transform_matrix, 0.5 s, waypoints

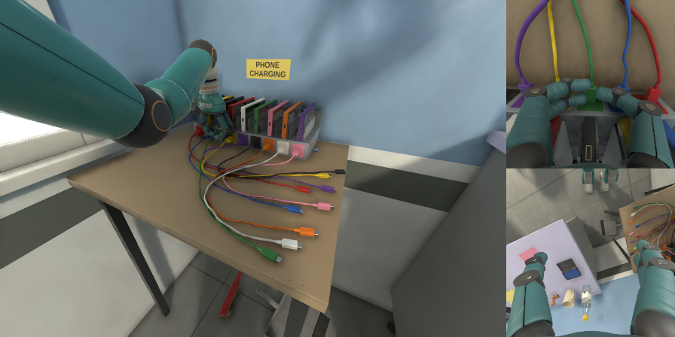R 358 -94 447, 0 0 -100, 0 100 0, 126, tips 0 -75 146, 12 74 147, -12 74 147. L 487 562 25, 9 2 -100, -32 95 -1, 7, tips 0 14 129, 12 -7 130, -12 -13 131. Base. Head 46 31. Camera 168 63 255, 60 62 -51, 72 -70 0
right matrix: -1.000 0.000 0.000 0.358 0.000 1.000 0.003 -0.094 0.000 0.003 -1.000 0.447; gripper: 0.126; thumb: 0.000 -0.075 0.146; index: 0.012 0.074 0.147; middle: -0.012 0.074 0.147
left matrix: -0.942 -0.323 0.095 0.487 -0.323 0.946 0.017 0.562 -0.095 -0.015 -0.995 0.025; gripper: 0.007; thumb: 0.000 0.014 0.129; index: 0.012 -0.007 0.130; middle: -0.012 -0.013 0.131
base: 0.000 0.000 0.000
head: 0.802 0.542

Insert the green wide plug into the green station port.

right matrix: -1.000 0.000 -0.003 0.361 0.000 1.000 0.001 -0.092 0.003 0.001 -1.000 0.446
left matrix: -0.942 -0.322 0.095 0.488 -0.322 0.947 0.017 0.565 -0.096 -0.015 -0.995 0.025; gripper: 0.000; thumb: 0.000 0.012 0.127; index: 0.012 -0.011 0.128; middle: -0.012 -0.013 0.128
head: 0.799 0.541
